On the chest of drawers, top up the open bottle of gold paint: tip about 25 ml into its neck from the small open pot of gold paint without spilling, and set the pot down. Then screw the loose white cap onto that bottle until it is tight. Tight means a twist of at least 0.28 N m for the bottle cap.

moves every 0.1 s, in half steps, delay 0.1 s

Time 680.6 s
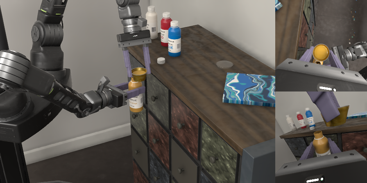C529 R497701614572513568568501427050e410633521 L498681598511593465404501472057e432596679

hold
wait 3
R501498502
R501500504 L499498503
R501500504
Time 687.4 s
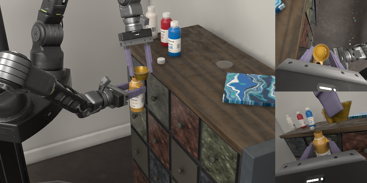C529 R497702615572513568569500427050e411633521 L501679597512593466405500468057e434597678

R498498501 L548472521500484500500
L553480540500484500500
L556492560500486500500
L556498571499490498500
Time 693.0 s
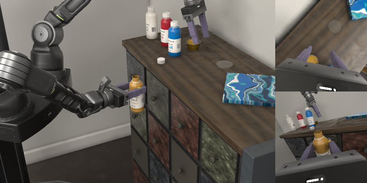C529 R497702615572513568569500427050e411633521 L563681669524596485442502418071e461616681

L441504426505450509497
L436504432504450511500
L430506449503450514497
L423504471501450515500
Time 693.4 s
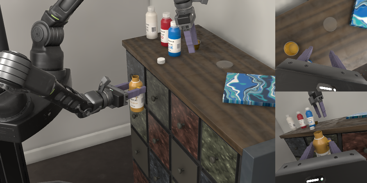C529 R497701615572513568569500427050e411633521 L551682652521598498477503403065e454609671

L412502498497450516497
L404500518494452517500
L409500525494458517497
L422500525494464517500e467478521
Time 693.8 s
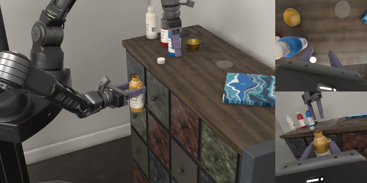C529 R497702615572513568569500427050e411633521 L533683650510599502514501401059e445603671

L445500518496474512500e477486513
R498498501 L466498512496484508500
L481498507
hold
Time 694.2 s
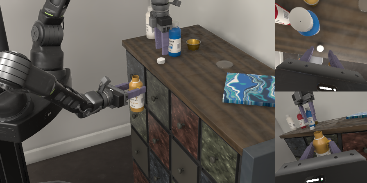C529 R497702615572513568569500427050e411633521 L521684654501600500534499406056e439599675

hold
hold
hold
hold
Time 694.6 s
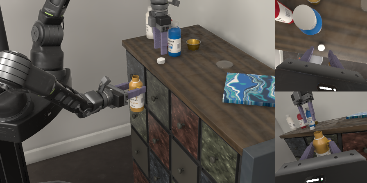C529 R497701615572513568569500427050e411633521 L520683654500600500535499406056e439599675

L501498502
hold
hold
hold
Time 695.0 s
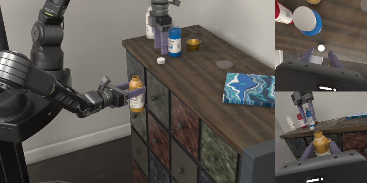C529 R497701615572513568569500427050e411633521 L520683655500600500535500406056e439599675

R498498501500500500494 L496504501500500500497
L496512501
L498520501
L498526501500500500494
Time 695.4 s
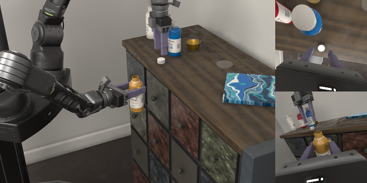C529 R497701615572513568569500427050e411633521 L520685655500600500535500406055e439599675

L498530501
L498530501500500500497
L498524501
L498520501
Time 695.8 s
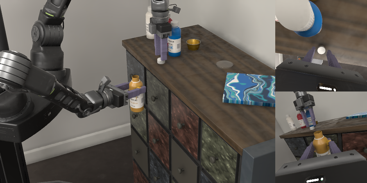C529 R497701615572513568569500427050e411633521 L520691655500600500535500406046e441600674

L498512501
L498506501
hold
hold
